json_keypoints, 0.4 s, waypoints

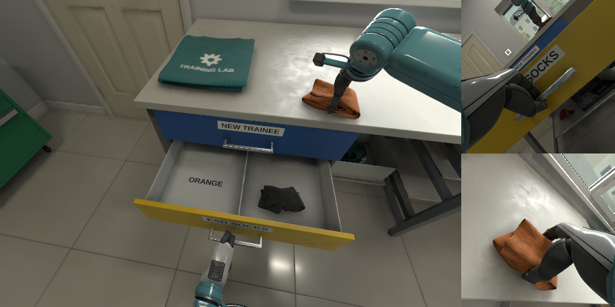R 690 -291 814, 0 0 -100, 87 -50 0, 71, tips 15 7 124, 21 92 126, 4 94 125. L 392 4 541, 69 -16 -71, -69 17 -70, 0, tips 17 -40 123, 21 -50 124, 6 -45 123. Base. Head 0 52. Camera 243 0 1146, 62 0 -79, 0 -100 0
{"right": {"points": [690.1, -290.7, 934.3, 651.0, -268.5, 814.1, 729.7, -313.5, 814.4], "thumb": [15.3, 7.3, 124.3], "index": [20.9, 91.6, 125.6], "middle": [3.9, 94.3, 125.1]}, "left": {"points": [309.5, 23.1, 626.2, 384.9, 5.4, 533.9, 398.7, 2.0, 548.0], "thumb": [17.4, -39.8, 123.3], "index": [20.6, -50.0, 123.8], "middle": [6.5, -45.1, 122.6]}, "base": [0.0, 0.0, 0.000], "head": [0.002, 0.907]}

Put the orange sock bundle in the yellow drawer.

{"right": {"points": [689.7, -291.0, 933.3, 660.8, -274.5, 813.3, 718.6, -307.6, 813.3], "thumb": [15.3, 14.0, 124.3], "index": [20.9, 84.7, 125.6], "middle": [3.9, 86.9, 125.4]}, "left": {"points": [306.4, 22.4, 629.2, 381.8, 4.2, 537.2, 395.5, 0.7, 551.3], "thumb": [21.0, -60.9, 114.3], "index": [19.3, -31.1, 113.8], "middle": [5.3, -40.9, 120.1]}, "base": [0.1, 0.0, 0.000]}
